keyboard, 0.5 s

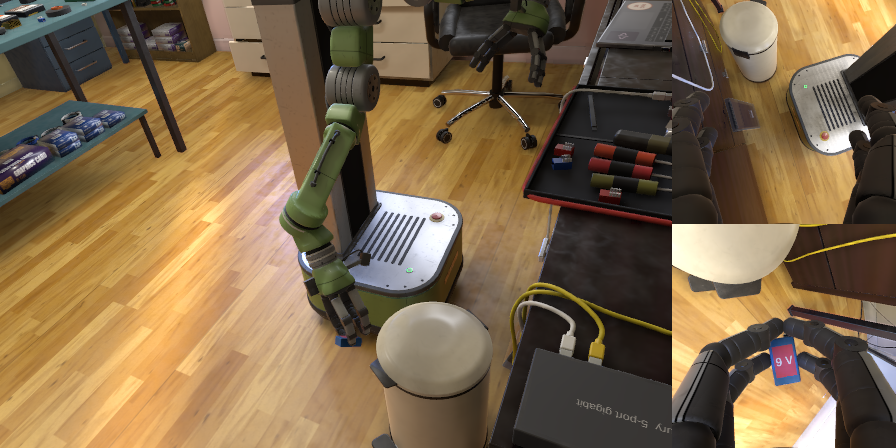R -79 766 639, 28 81 -52, 39 -59 -71, 0, tips 18 -7 146, 18 7 145, -18 19 146, -18 -20 146. L 315 480 1105, -46 80 -38, -68 -5 73, 126, tips 18 74 147, 18 -74 147, -18 -74 147, -18 74 147. Camera 1262, -9 61 79, 99 15 0

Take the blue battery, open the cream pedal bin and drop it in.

R> f49 L> f48 w1
